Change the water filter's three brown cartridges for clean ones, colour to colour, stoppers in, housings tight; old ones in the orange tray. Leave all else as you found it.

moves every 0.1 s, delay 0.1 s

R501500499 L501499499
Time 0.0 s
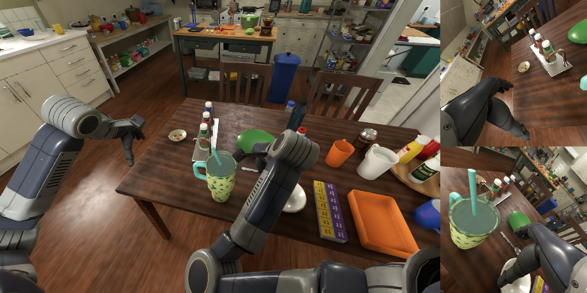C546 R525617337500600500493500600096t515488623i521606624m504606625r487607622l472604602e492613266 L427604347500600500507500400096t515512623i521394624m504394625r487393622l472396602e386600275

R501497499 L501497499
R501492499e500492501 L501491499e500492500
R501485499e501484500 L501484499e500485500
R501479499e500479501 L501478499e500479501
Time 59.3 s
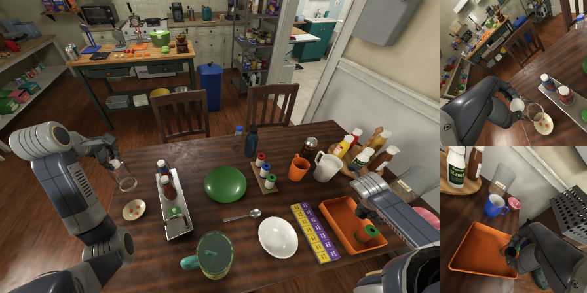C546 R623659323500600500600500502019t515529624i524562625m506563625r490540558l479540552e613600245 L405615342500600500518500402024t515474624i523435625m506435625r490457556l478458551e426627279

R454487531500486500500t503527490i498485495m499486494r499501498l500501499e500498533
R453492531500486500500e497500536 Lt504458480i497525489
R453495532500486500500t503526491i497486495r500501499l500501499e494501538
R453497532500486500500t503525491m499487494r500502499e491502539
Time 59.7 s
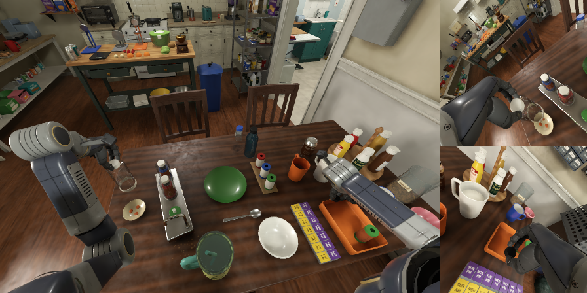C546 R602655337501600500597499524019t515529624i524562626m506563625r490541557l478541551e612599261 L405615342500600500518500402023t513474624i526436625m506435625r490457556l478458551e426627279

R453499532500486501500t503524491i497487495e487502540
R453500532500487501500e485501540
R453500532501487500500e482499540 Lt510459481i494524489
R453499532501486500500t503527490i498485495e480498539
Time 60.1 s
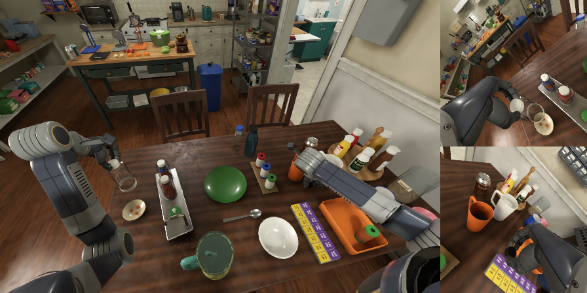C546 R581655351500600500590500543019t515529624i523562625m505563625r490543556l478542551e606599278 L405615342500600500518500402023t511473624i527437625m506434625r490457556l478458551e426627279

R453500532501486500500e478498537
R454505531500487500500t503528489m500486494e475499535
R458509529500488501500e474500530 Lt511458480i492524489
R470514520501491501500t504531488i497483494m500485493e480503519
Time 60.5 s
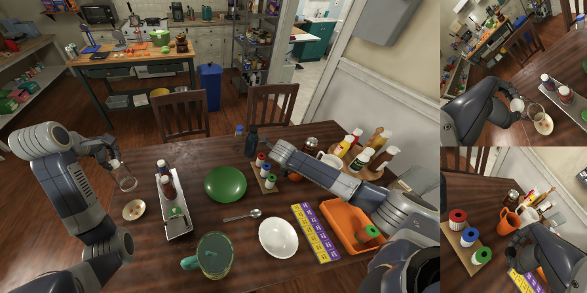C546 R561657366500600499580500561018t515529624i524562626m505563625r490543556l478542551e595599293 L405615342500600500518500402023t512473624i525436625m506435625r490457556l478458551e426627278

R484517510501495500500t504534486i497482493m500483492
R494512503501497500500t505537483i496480492m500481491 Li501523491
Rt504530488i497484494m499485493 Lt501457480i502522492
Rt503524491i498487495m499487494
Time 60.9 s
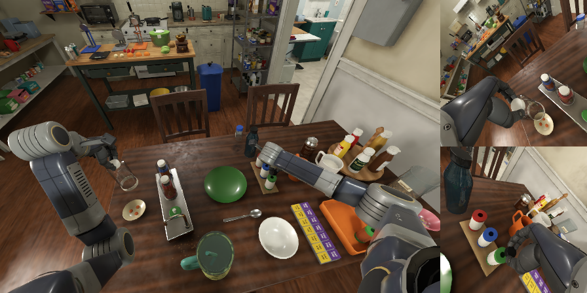C546 R557662369500600500576500565019t515529624i523562626m507563625r490543556l478542551e591600295 L405615341500600500518500402024t522474624i521434625m505437625r490457556l478458551e426627278

Rt503523492m499488495 Lt497457480i499524490m500517491
hold
Ri497488496
Rt503523492
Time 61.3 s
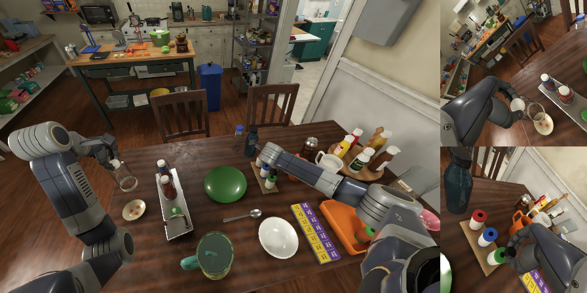C546 R557662369500600500576500565019t515528624i525561625m507563625r490543556l478542551e592600295 L405615342500600500518500402024t515474624i524435625m506435625r490457556l478458551e426627278

hold
hold
Rt503525491i498487495 Lt507459481i496524490m500521490
R500501499 L500499499
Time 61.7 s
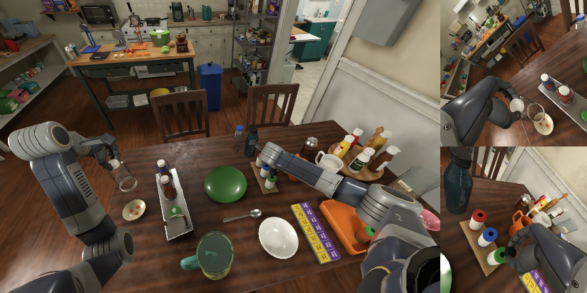C546 R557662369500600500576500565019t515529624i524562626m507563625r490543556l478542551e592600295 L405615342500600500518500402023t512473624i525435625m507434625r490457556l478458551e426627278

R500510500
R499519500m499487494 Lt509459481i494524490m497519491
R499519500i497486495
R500514500t503526491
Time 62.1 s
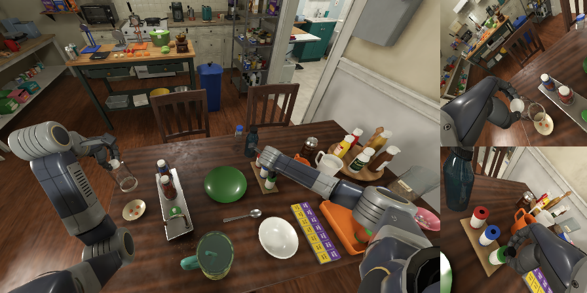C546 R557669369500600500576500565019t515529624i525562625m507563625r490543556l478542551e590603295 L405615342500600500518500402024t512473624i522435625m506434625r490457556l478458551e426627278

R500508499 Li498524490m499520490
hold
hold
hold
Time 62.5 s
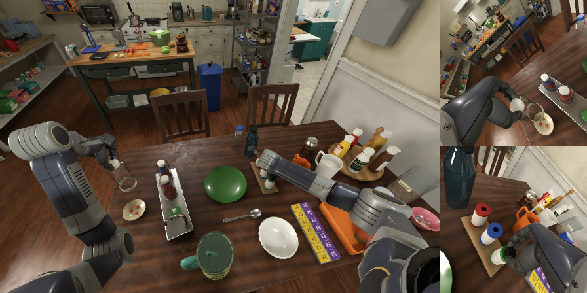C546 R557671369500600500576500565019t515529624i524562625m506563625r490543556l478542551e589604294 L405615342500600500518500402024t516474624i520434625m506435625r490457556l478458551e426627279

hold
Rt502514496i498493498m499493497
Rt500501500i500499500m500499500
Rt500499500i500501500m500502500
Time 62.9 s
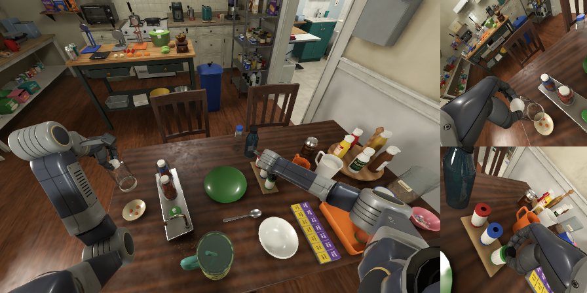C546 R557671369500600500576500565020t515528624i524562626m506563625r490543556l478542551e589604294 L405615342500600500518500402024t516474624i520434625m506435625r490457556l478458551e426627279

Rt500498500i500503500m501503500
Rt500497500i500504500m500504500 Lt503458481i500524491
Rt500493500i500510500m500508500r500499502l500499501
Rt500486500i500516500m500515500r500497503l501497503
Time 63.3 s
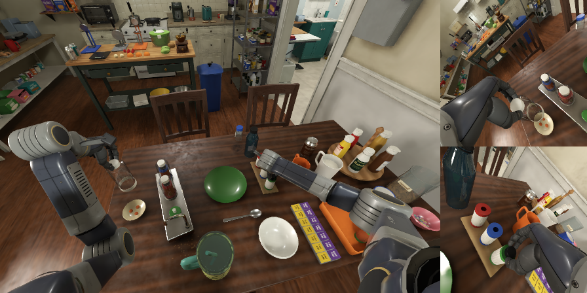C546 R557671369500600500576500565029t515523624i525567626m506568625r490542556l478541551e589604294 L405615342500600500518500402024t515474624i523434625m506435625r490457556l478458551e426627278

Rt500489500r500498506l501498505 Li497524490
Rr500499504
Ri499502500r500500503l500500502
Rr500500502l500500502
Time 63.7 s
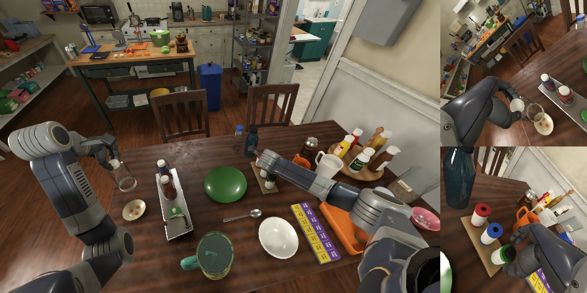C546 R557671369500600500576500565053t515513624i524581626m507581625r490540562l479539556e589604294 L405615342500600500518500402024t513474624i524435625m507435625r490457556l478458551e426627279

Rr500500502
R500504499r500500502 Lt508458481i496524490
R500511498r500500502l500500502e496501502
R499512498r500500502
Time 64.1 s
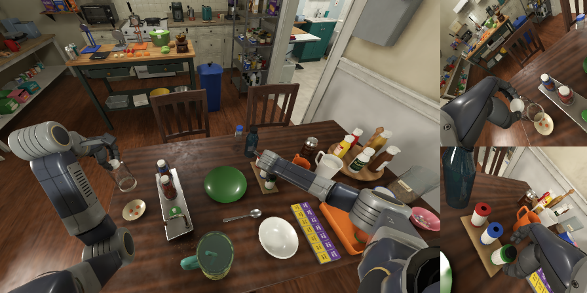C546 R557674369500600500576500565053t515512624i524581626m507581625r490540564l478539558e589605295 L405615342500600500518500402024t513474624i525435625m507435625r490457556l478458551e426627278

R499506498r500500502
Rl501500501
R500499499
hold
Lt509458480
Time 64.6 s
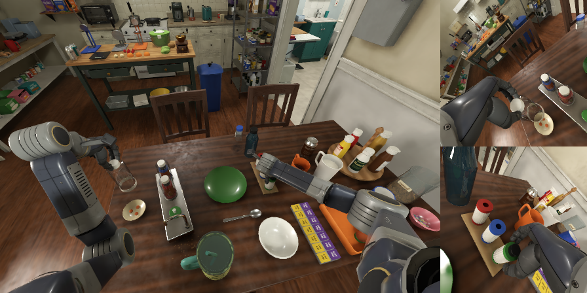C546 R556676369500600500576500565053t515512624i524581626m507581625r490540566l479539559e588605294 L405615342500600500518500402024t513474624i525435625m507435625r490457556l478458551e427627278

Rt500504500i500496500m500496500
Rt500512500i500488500m500488500
R500499499500499500500t500512500i500488500m500488500
R500499499500500500500t500511500i500493500m500489500
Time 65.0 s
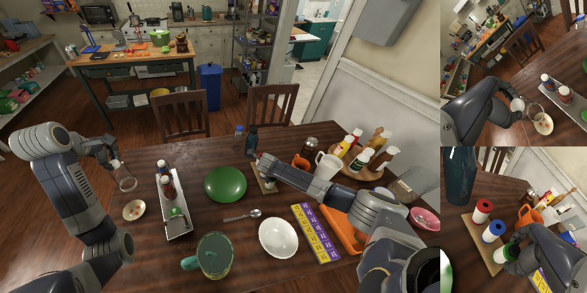C546 R556676369500600500576500565038t515520625i524572626m507572626r490540566l479539559e588605294 L405615342500600500518500402024t515474624i525435625m507435625r490457556l478458551e427627278

Rt501506499i500495499m499497499
Rt502524493i499487496m499490495r500500498l500500498
R500500499500499500500t504539485i498480493m499482492r500500497
R500500499500500500500t505544481i497478492m499480491l501500497
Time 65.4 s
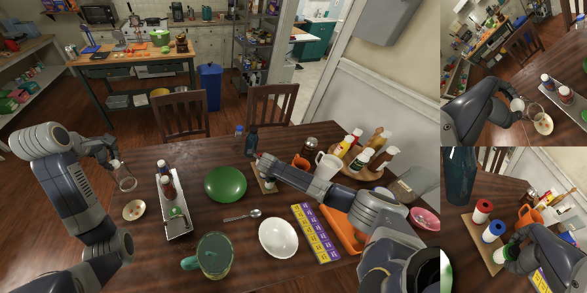C546 R556676369500600500576500565035t515521624i524570625m506571625r490540564l479539558e588605294 L405615342500600500518500402024t515474624i525435625m507435625r490457556l478458551e427627278

R500497499t505541483i497478493m499479492r500500497
R499487498t504533489i497482495m500483494r500500497l501501497
R497477498500499500500t503531490m500484495r500500497
R484476493500492500500r500500497l500500498
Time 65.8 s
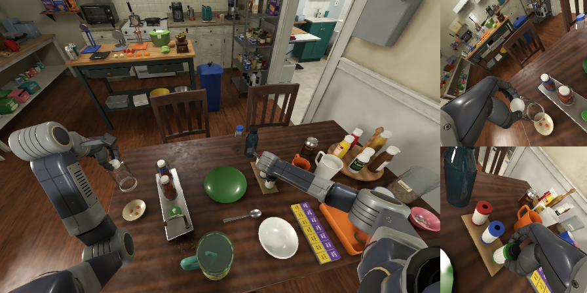C546 R556671368500600500576500565034t515521624i524570625m506571625r490540561l479540555e589604294 L405615342500600500518500402024t515474624i525435625m507435625r490457556l478458551e426627278

R468479488500484500500t504536487i497480494m499482493r500500497l500500498e504491504
R456480485500477500500t505540484i497478493m500480492l500500498e501490507
R448480482500473500500t505543481i497476492m500478491r500501498l500501498e498491508
R445481481500472500500e495492510
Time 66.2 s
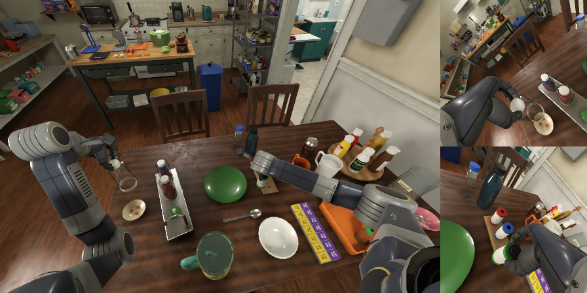C546 R538662362500600500551500586034t515522624i524570625m507571625r491540558l479540552e590600297 L405615342500600500518500402024t515474624i525435625m507435625r490457556l478458551e426627278

R445481481500472500500r499501499e492491513
R445480481500472500500r499501499l500501499e489490515
R445481480500472501500e486489516
R444484480500472501500e483490517
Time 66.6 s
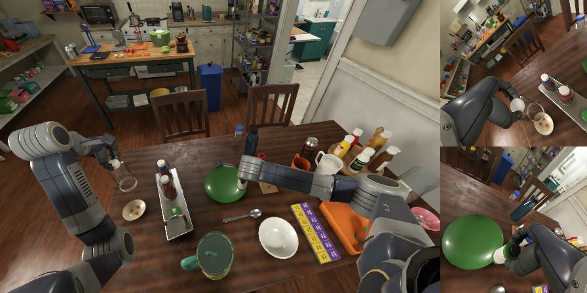C546 R513653354500600500510500599034t514522624i524570625m507571625r490541557l478541551e586596303 L405615342500600500518500402024t515474624i525435625m507435625r490457556l478458551e427627278

R444487480500472500500r500501499e479491518
R443490480500472500500e476492517 Lt509458480m499519491
R443493480499472501500e473493516
R443496480500472501500e470495515
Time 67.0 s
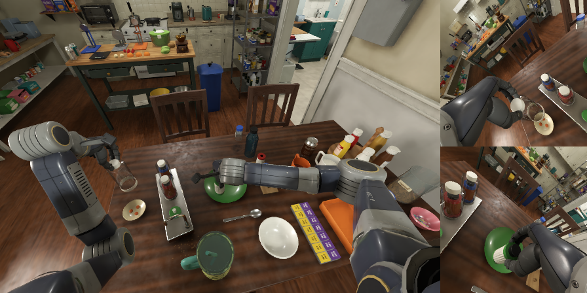C546 R488649345500600500467500594034t514522624i524570625m507571625r490542556l478542551e575592311 L405615342500600500518500402024t517474624i525435625m508435625r490457556l478458551e427627278

R443499480500472501500e467493515
R443500480500472501500e464493513
R443501481500473501500e462494511 Lt505457479i495525489m498517492
R445505481500473501500e460496508
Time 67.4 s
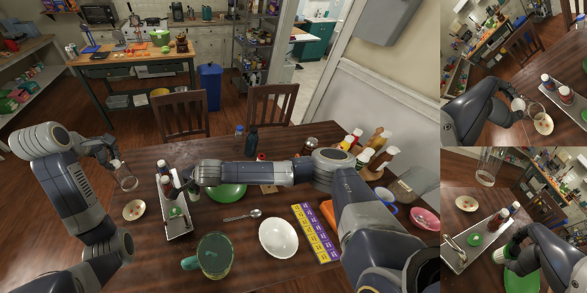C546 R462650337500600500430500572034t514522624i524570625m507571625r490542556l478542551e559589317 L405615342500600500518500402024t518474625i524435625m507436625r490457556l478458551e427627278

R451510482500475500500e461498505
R467516488500483501500e472503501 Lt503457480i498524491m499517492
R484519494500492501500
R496513498500497501500 Lt499458480
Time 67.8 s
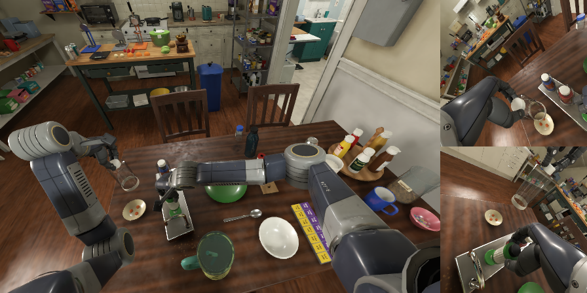C546 R446656331501600500414501551034t514522624i524570625m507571625r490542556l478542551e547589317 L405615342500600500518500402024t521474624i520433625m506436625r490457556l478458551e427627278

R501504499
hold
hold
Lt498458480
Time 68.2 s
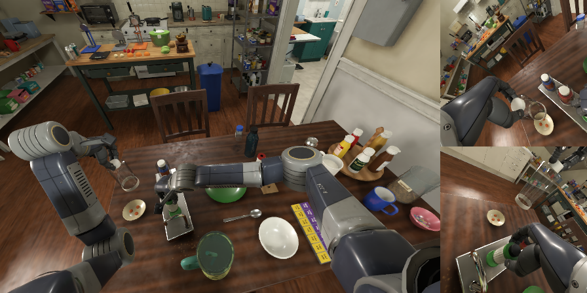C546 R446657331500600500413500550034t514522624i524570625m507571625r490542556l478542551e546590317 L405615342500600500518500402024t520474624i520433625m506436625r490457556l478458551e427627278

hold
R502499499
Rt506543481m499477490r500501500
Lt501459481m499519491
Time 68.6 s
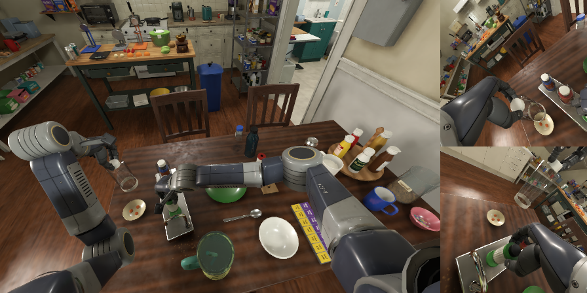C546 R446657331500600500413500550034t514522624i524570625m507571625r490542556l478542551e547590317 L405615342500600500518500402024t516473624i520433625m506435625r490457556l478458551e427627278

hold
hold
R501506500
R501512500
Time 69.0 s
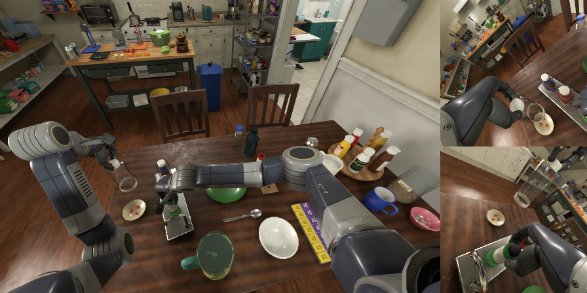C546 R446658331500600500413500550034t515522624i524570625m508571625r490543556l478542551e547591317 L405615342500600500518500402024t516473624i520433625m505435625r490457556l478458551e427627278

R501513499
R501512499 Lt501459481m500520490
R501511499
R501510499
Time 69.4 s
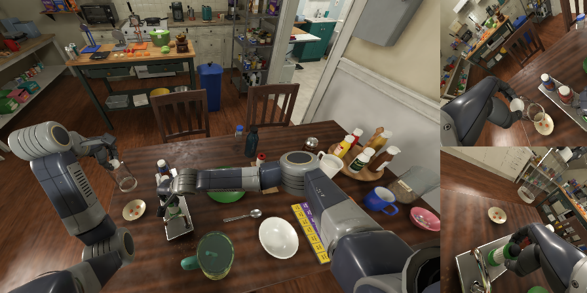C546 R446664331500600500413500550034t515522624i524570625m508571625r490543556l478542551e546594316 L405615342500600500518500402024t514473624i520434625m506435625r490457556l478458551e427627278

R501506498
hold
hold
hold
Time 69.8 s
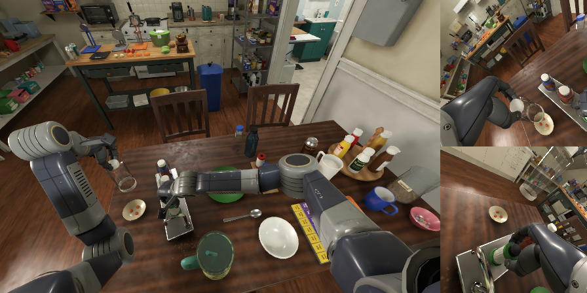C546 R446666331500600500413500550034t515522624i524570625m508571625r490543556l478542551e546595315 L405615342500600500518500402024t512474624i520434625m506434625r490457556l478458551e427627279

L501498500
L501496501501500500500e492498499
L500493502502500501500e485498496
L499492502502500501500e480497494
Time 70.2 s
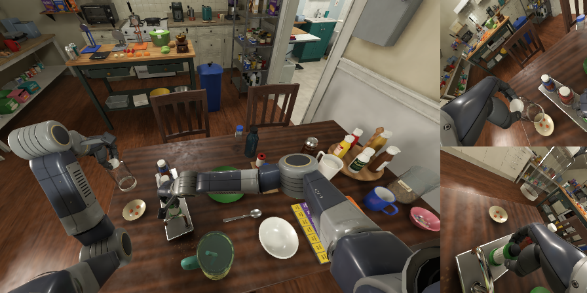C546 R446666331500600500413500550034t515522624i524570625m508571625r490543556l478542551e545595315 L405614342499600501518501402024t512474624i520434625m506434625r490457556l478458551e423626278

Rt507543481 L500493502502500501500e476497492
Le474497490
L502500498e474496488
L502503497499500499500e476496486
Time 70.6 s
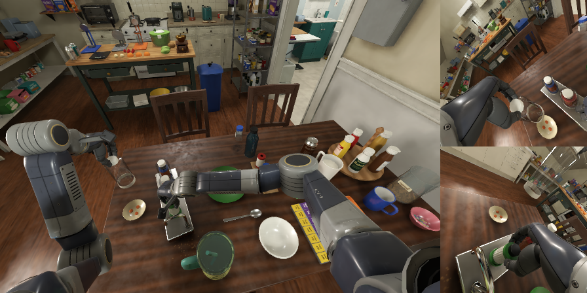C546 R446665331500600500413500550034t516522624i524570625m508571625r490543556l478542551e546595315 L405612343498600503518503402024t512474624i520434625m506434625r490457556l478458551e413625273

L502504496498500499500e480496487
L502505495498500499500e486497490
L502503496e491498493
Lt506459481i500523491
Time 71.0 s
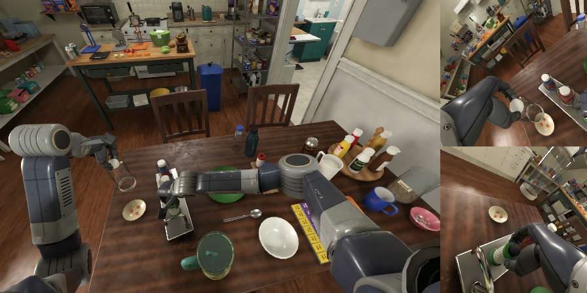C546 R446666331500600500413500550034t516522624i524570625m508571625r490543556l478542551e546595315 L405615342500600500518500402024t512474624i520434625m506434625r490457556l478458551e406624268

L501499499
hold
hold
hold
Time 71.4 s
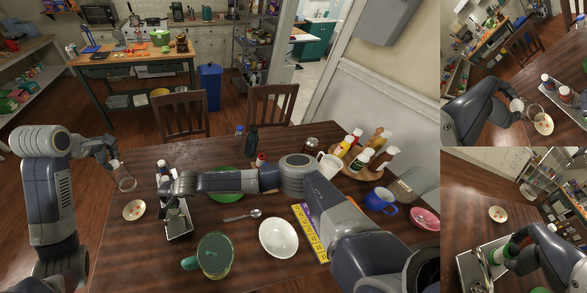C546 R446666331500600500413500550034t516522624i524570625m508571625r490543556l478542551e546595315 L405615342500600500518500402024t512473624i523435625m506434625r490457556l478458551e406624268

Le490495497
Lt507459481e478490491
L500498499500500500500e472485488
Rt504543481m498478491 Le471482487
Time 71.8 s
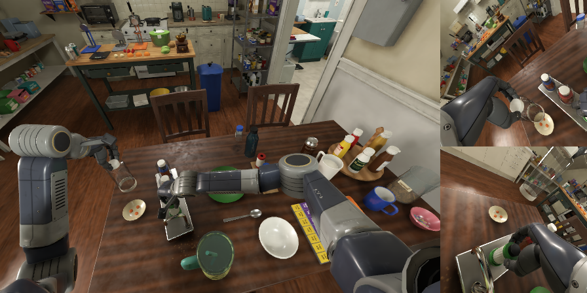C546 R446666331500600500413500550034t517522624i524570625m508571625r490543556l478542551e546595315 L405615342500600500518500402024t512473624i523435625m506434625r490457556l478458551e398620264

Le472480487
L502499499t508459481e472478487
Le472474486
Le473471487
